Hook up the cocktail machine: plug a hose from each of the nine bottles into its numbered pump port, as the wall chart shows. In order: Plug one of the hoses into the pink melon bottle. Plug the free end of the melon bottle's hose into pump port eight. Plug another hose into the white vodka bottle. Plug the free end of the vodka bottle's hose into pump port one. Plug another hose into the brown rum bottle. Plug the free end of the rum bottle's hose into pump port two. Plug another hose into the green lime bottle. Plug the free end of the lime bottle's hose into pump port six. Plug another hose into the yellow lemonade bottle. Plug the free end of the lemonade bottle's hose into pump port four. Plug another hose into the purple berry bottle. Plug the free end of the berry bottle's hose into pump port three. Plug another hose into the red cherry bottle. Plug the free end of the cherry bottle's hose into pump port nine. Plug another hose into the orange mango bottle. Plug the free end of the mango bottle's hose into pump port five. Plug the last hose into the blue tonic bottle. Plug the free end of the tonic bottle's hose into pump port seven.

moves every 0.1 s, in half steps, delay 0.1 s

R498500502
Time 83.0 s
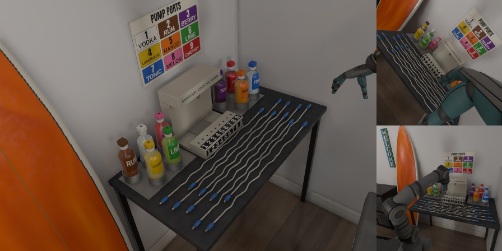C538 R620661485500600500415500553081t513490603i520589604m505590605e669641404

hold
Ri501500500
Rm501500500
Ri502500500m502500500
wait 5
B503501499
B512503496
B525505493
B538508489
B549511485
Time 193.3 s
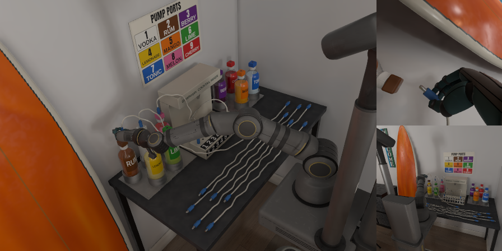C538 R411687500468523592406482471008t513529604i520550605m505548605e527666456

R479508527527496491500
R492512512
hold
R500504502502500500500
hold
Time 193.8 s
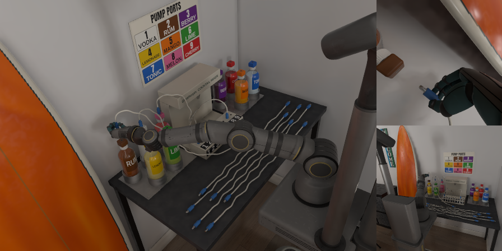C538 R407688504467511594406492467008t513529604i520550605m505548605e525674456

hold
R502498502
R502500502
R503508504
R505520503
R505536503
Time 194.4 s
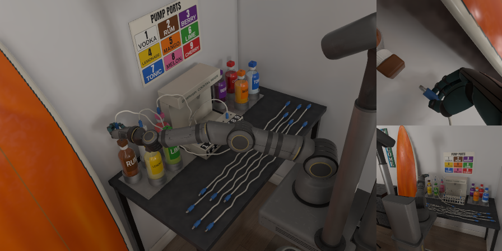C538 R407689504467510594406492467008t513529604i520550605m505548605e525674456

R504548501
R504552501
R504550501
R504538501
R504524501
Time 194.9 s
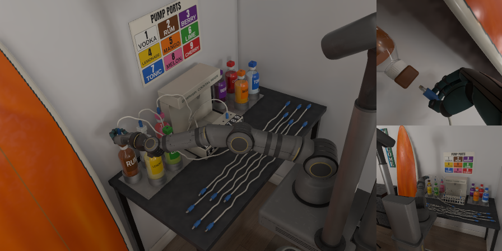C538 R408698504467510594406492467008t513529604i520550605m505548605e524677456

R502516502501500496500
R500512500500500492500
hold
hold
hold
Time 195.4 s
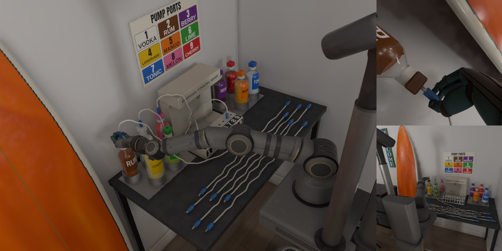C538 R408700504467511594406495467008t513529604i520551605m505548605e524678456

R500502502500498498500
hold
hold
hold
hold
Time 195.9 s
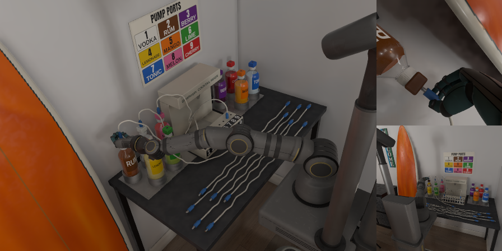C538 R408700504467511594406496467008t512529604i520551605m505548605e524678456

R501510504499502504500
R501518504496502509500
R501526504495502515500
R501532504492500520500
R501534504492500522500
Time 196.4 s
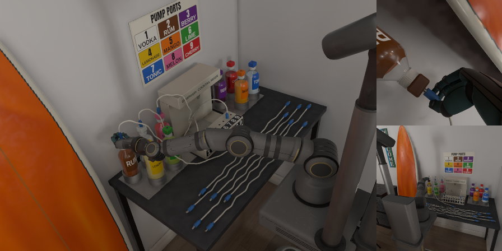C538 R408702505467510594406489468008t511529604i520550605m505549605e524680456

R501536504492498520500
R501536504493498514500
hold
hold
hold
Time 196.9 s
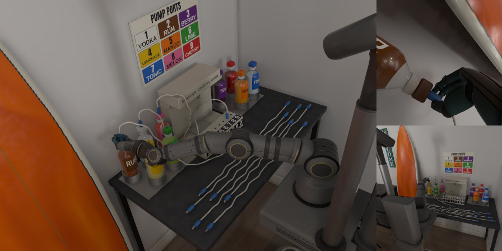C538 R408704504465510593408478468007t508531603i520551605m504551606e523682456

hold
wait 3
R499514504500500488500
R498506502502500481500
R498500502505500474500
R500494502507500472500
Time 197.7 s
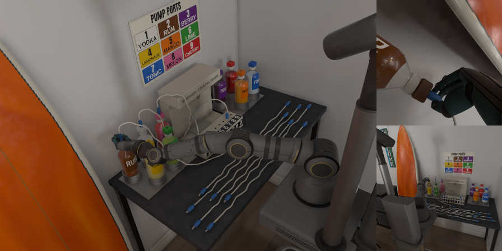C538 R408704504466510593407482468007t509531603i520551605m504551606e523681456

R500492502506500478500
R500492502t503513496i499491498m500493497
R500494502503500493500t500505499i499497499m500498499
Rt498500500i499500500m500501500
Rt498500499i499501499m500502500
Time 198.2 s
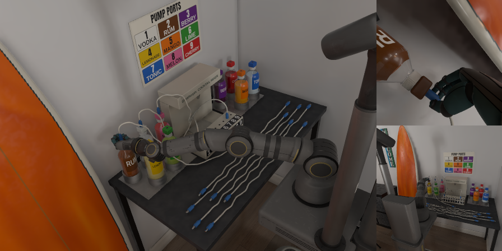C538 R408703504467511594406494467009t511529604i520552606m505550606e524680456

Rt499499499i500501499m500502500
Rt499498500i500502500m500503500
Rt499497500i500504500m499504500
Ri500503500
Rt500498500m500503500
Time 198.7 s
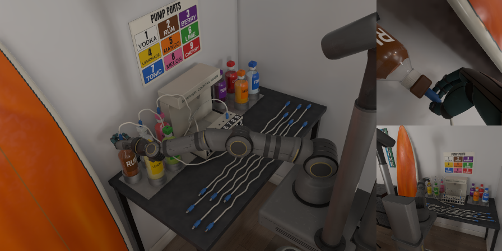C538 R408702504467511594406494467016t510526603i520555605m504554606e524679456

Rt502498501
Rm501501500
Rt502498501
Rt502497500i500501500m501501499
R504498497m500501500
R506496491i500501500m500501500
R513494473
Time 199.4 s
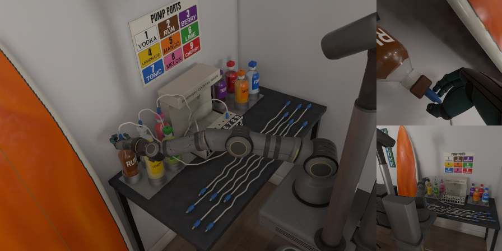C538 R408702504467511594406494467023t512521604i520557605m505557605e524679456

R520490449
R534476414
R547462380e530396467
R560446353498502500500
R569438337496502501500
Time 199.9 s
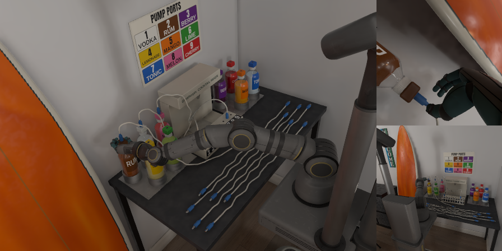C538 R412699491467511594406494467024t513521604i520557605m505557605e528664451

R576430330494504501500
R582428328492506502500
R591424333488510502500
R602424341483516506500
R621428359475524509500
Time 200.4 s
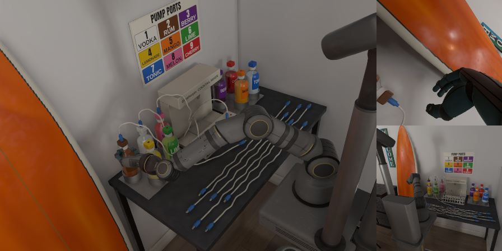C538 R427686460469515594405491470024t513521604i520557605m505557605e538646441

R638438384468534513500
R656458432460544516500
R663478479457554519500
R665502528457560521500
R659522562460564522500
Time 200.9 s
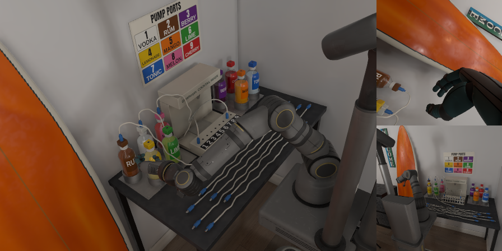C538 R454678443489533594402478496024t513521604i520557605m505557605e551635436

R652538588466566523500
R644550606470568524500
R638558619475566526500
R632564626479564527500
R629570633481562528500
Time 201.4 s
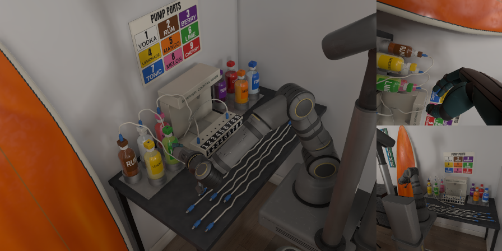C538 R482686460518552583414467539024t513521604i520557605m505557605e562630439

R624574638486558529500
R621580643486554529500
R617582646486548531500
R614584648486542531500
R608586652484534532500
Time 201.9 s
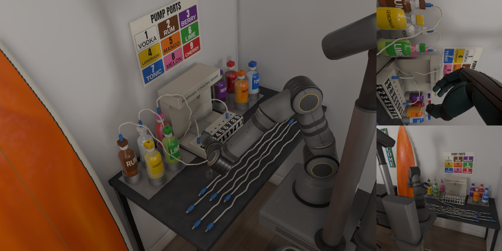C538 R505701485534565568441459569024t513521604i520557605m505557605e567628443

R602588653480526533500
R596590654476516531500
R591592655469506531500
R584592654463498530500
R573592649455488528500
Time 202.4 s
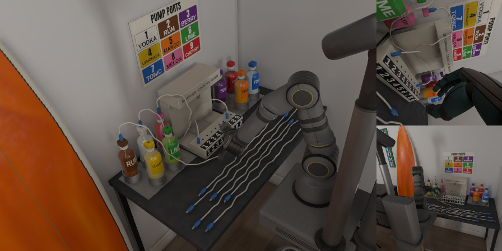C538 R523718514527580553460459582024t513521604i520557605m505557605e568628450

R563590640449480522500
R550588629444474517500
R544588616441470512500
R534586597442470508500
R526582576448472504500
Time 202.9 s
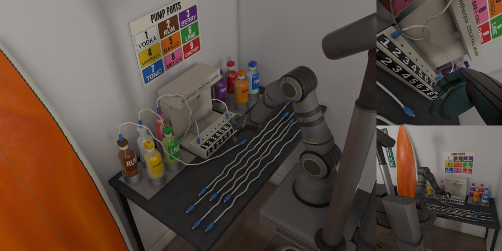C538 R533737540509597522451485586024t513521604i520557605m505557605e568633467

R517564552462478502500
R508542531476484503500
R503522516488492502500
R501510506494496501500
hold
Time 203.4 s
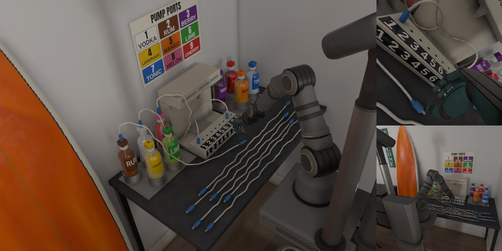C538 R535746546507600506443499582024t513521604i520557605m505557605e574639479

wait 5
R498500500
hold
hold
R498500500
hold
hold
hold
R500518500
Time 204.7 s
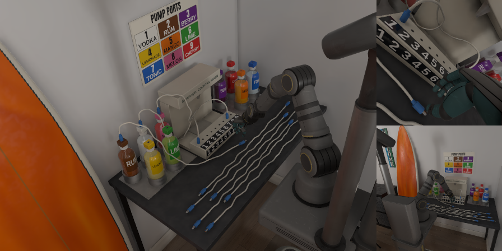C538 R535746546507600505442500582024t513521604i520557605m505557605e574640479

R500540500
R500570498
R500588500
R500582498
R500562500
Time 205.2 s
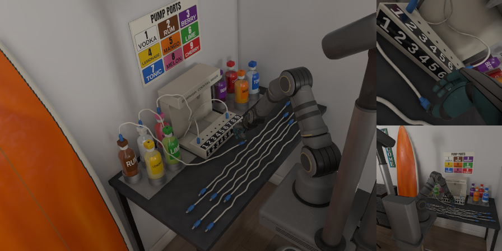C538 R535758545507600505442500582024t513521604i520557605m505557605e573646486

R500536498
hold
hold
hold
R500502500500498500500
Rt500504500i500496500m500495500
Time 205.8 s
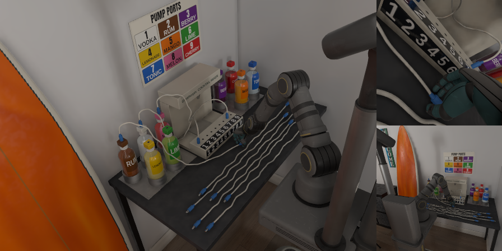C538 R535762545507600505442500582024t513521604i520557605m505557605e573649489

hold
Rt500504500i500495500m500495500
Rt500503500i500495500m500495500
Rt500503500i500495500m500495500
Ri500494500m500495500
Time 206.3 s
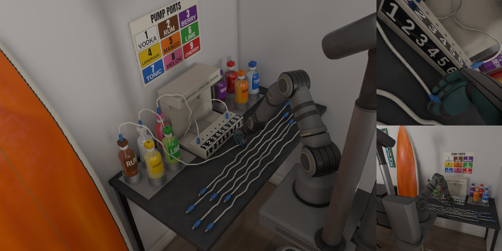C538 R534762545507600506442499581014t513525604i520553606m505551606e574649489

Rt500498501i500494500m500500499
Rt500498500i500494499
Ri500493500
Rt500503500i499497500m500499500
Rt501511498i499496498m500496499
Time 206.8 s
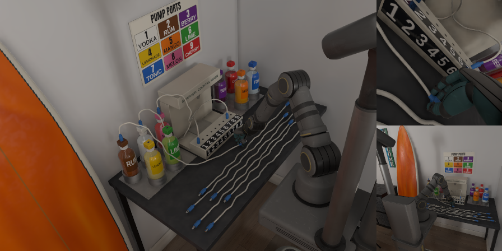C538 R534762545507600506442499581012t513523605i521546606m505550605e574649489

Rt501518495i498493496m500492497
Rt502522492i498491495m500491496
Rt502522492i497490495m499490496
R500500500
R500494500
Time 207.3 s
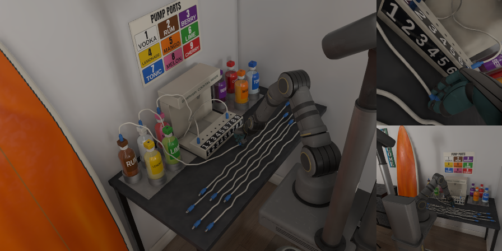C538 R534762545507600505442500581008t513527604i520546605m505549605e573649489

R500486502
R500474502t502518493i499491496m500491496
R500466500t501515495i499492497m500493497
R500462500
R500468500t501515495
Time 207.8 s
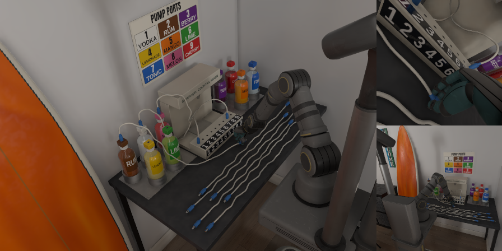C538 R535759545507600505442500581008t513527604i520546605m505549605e574646487

R500478500
hold
hold
hold
hold
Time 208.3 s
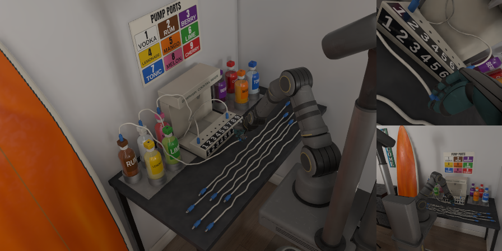C538 R535755545507600505442500581008t513527604i520546605m505549605e574644485

R500492500
R497480496500502502500
R486454480500506508500
R470428461501514514500
R445414430501524524500
R424414405500536533500e483440407
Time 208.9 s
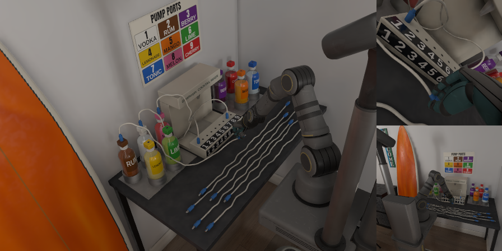C538 R531747541502600505446496584008t513527604i520546605m505549605e573639478

R408424396499548543500e482450412
R405436405498556551500e485464427
R416442435499564557500
R428446468501568563500
R444448503501570565500
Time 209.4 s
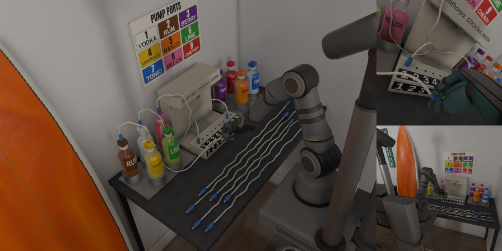C538 R514734525472596510482485597008t513527604i520546605m505549605e571632465

R453452530502568569500t502517494i498491496m500491496
R459458547502566571500t502519493i498490496
R460464557505562575500t502521492i498489496m499490495
R458478555510554578500
R451492553516544580500
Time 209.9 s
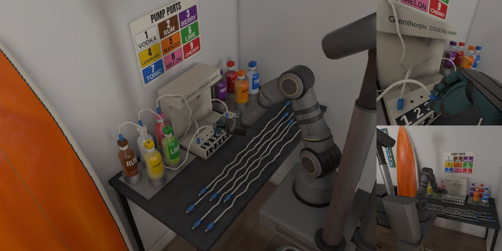C538 R504725533441575530531487594008t513527604i521546606m505549605e568634469

R443516550523528581500
R436534548529514582500
R443546542530504580500
R456550533529500572500
R474538522521498555500
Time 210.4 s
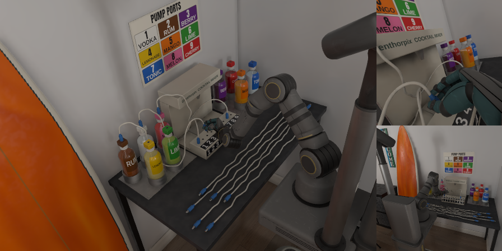C538 R493729543418532547547493588008t513527605i521545606m504549605e558652485

R488524513513500536500
R495510505508500521500t501516495i497492497m501492497
hold
Rm500492497
hold
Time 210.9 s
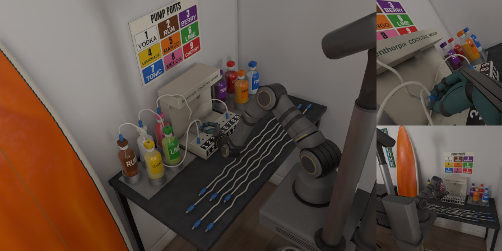C538 R491732544414514548548495587008t512527605i520545606m506549605e556661490

hold
hold
hold
R502500502
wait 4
R500506500
R500516500
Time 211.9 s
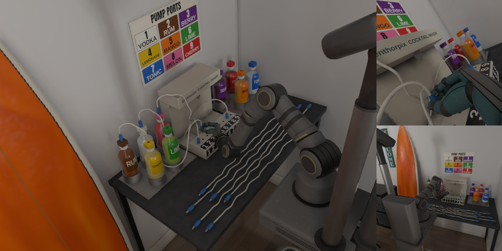C538 R491732544414514548548495587008t512526605i520545606m505549605e556661490

R500528498
R500538498
R500540498
R500540498
R500530498
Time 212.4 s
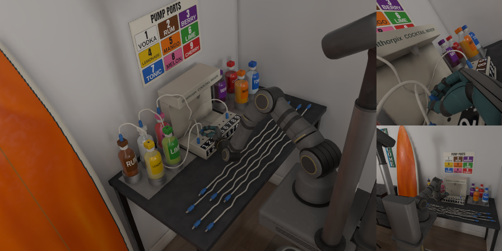C538 R491738544414514548548495587008t512527605i520545606m505549605e554666491

R500522500
R500516502495500503500
R503512504489500506500
R503508504489500506500
hold
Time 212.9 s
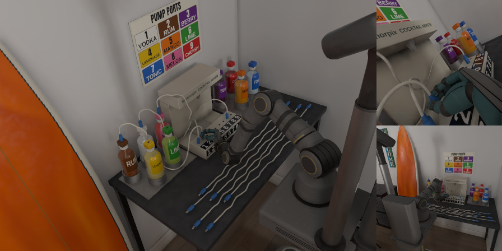C538 R491741544413514548548500588008t513527605i520546606m505549605e554668492

Rt502518494i498491496
Rt502520493i498490496m499490496
R500502502498500500500t502521492i498489495m499489495
Rt502522492
hold
R500502500
R500508500504500497500
R498516498509500494500
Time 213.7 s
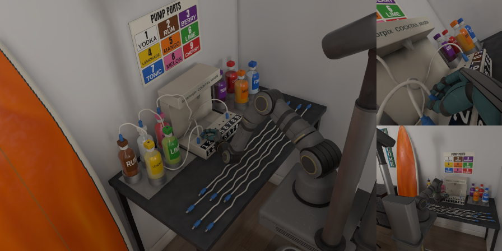C538 R491742544413514548548501588008t513527605i522545605m505549605e554668493

R497526496516500491500
R495532495520500488500
R495534495522500487500
R495534495522500485500
R495532495
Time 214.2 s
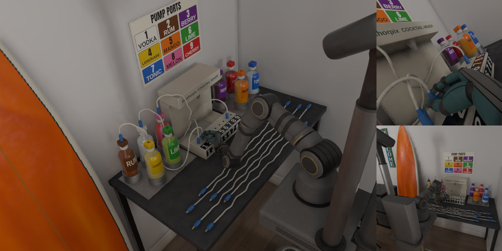C538 R491744544414513550548487587007t518528605i523547606m505549606e550674492

hold
hold
hold
hold
R498510500490498502500
R500502502481498506500
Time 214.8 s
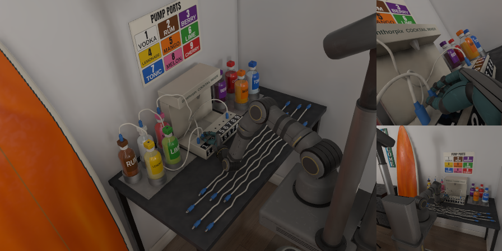C538 R491746543415512550548482586007t519530604i524550607m505550606e549676492

R501496504474498511500
R503492504472500512500
R503492504478500511500
R501492504i494487495
Rt498514495i496492497m500492496
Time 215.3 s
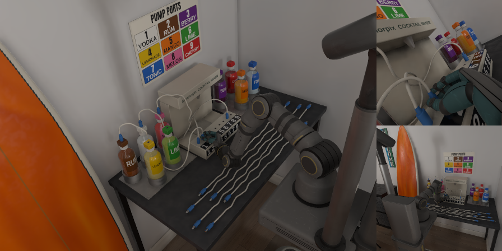C538 R491745544413514548548497588007t516528605i523547606m504550606e552671493

Rt498503498i498501499m501500498
Rt498496499i500508499m501506499
Rt499495500i500509500m501506500
Rt499495500i499509500m501506500
R502500500i499504500m500502500
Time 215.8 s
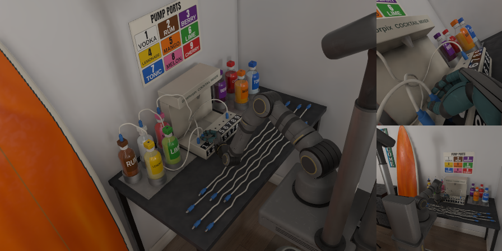C538 R491744544413514548548499588018t513524604i521554605m505555605e553670493

Rt500499500i500501500
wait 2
Rt500499500i500501500m500501500
R505498497
R516494491
R540486478
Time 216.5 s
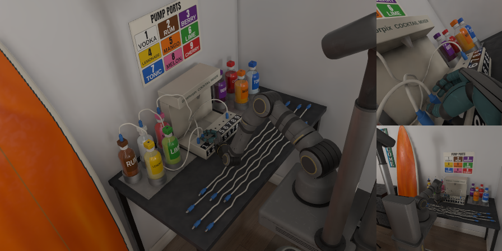C538 R492744544413514548548499588024t513521604i520557605m505557605e553670493

R568478462
R595470444
R615464432500500498500
R620464419502504489500
R614468410505510474500
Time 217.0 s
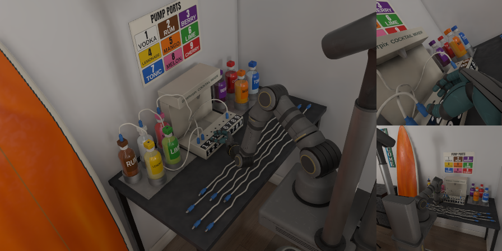C538 R508739534414515548548499588024t513521604i520558605m505557605e559661492

R582486402506516450500e500456471
R545506401508520429500
R508524398507516411500
R481534396503508404500
R462534391497494403500
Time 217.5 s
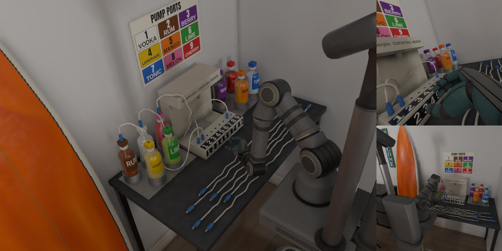C538 R518741516432546557551474582024t513521604i520558605m505557605e555655485

R449534390489480406500
R439528392484464411500
R432524395479450418500
R427514402478436429500e514450456
R425506409475424438500e531444461
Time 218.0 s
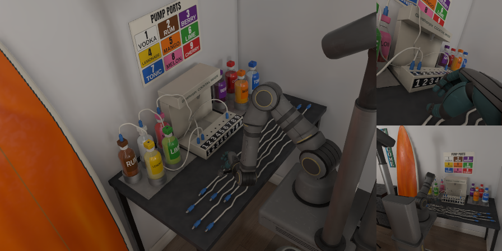C538 R508747495458582540512462592024t513521604i520558605m505557605e549649475

R425496421476416444500e546442466
R427490429476412450500
R427482441476410454500
R429478451477412458500
R436478466478418462500
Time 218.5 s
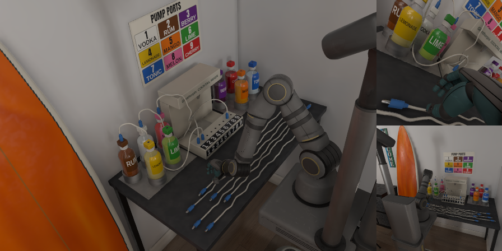C538 R495747481477597508452482586024t513521604i520558605m505557605e558639469

R445484480479430467500
R462494491483448477500
R477504498489466486500
R488508500
R496506501497492496500
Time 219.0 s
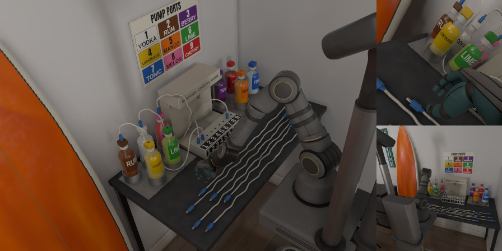C538 R488746477492599493424499565024t513521604i520558605m505557605e560637467

hold
R500500502
hold
hold
R500514502
R498530502
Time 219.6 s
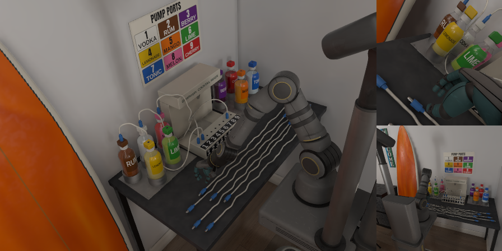C538 R488746477493599492423500564024t513521604i520558605m505557605e560637468

R498554502
R497570505
R499572504500502500500
R496562503
R498542502
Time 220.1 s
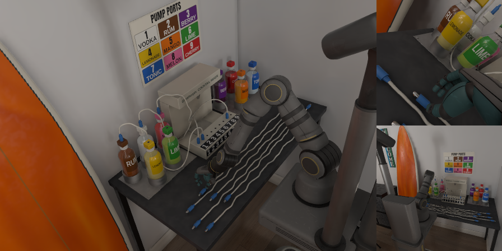C538 R487758478493599492424500565024t513521604i520558605m505557605e554646475

R496524503
R495512507
R495510507
R495510505
R497510505
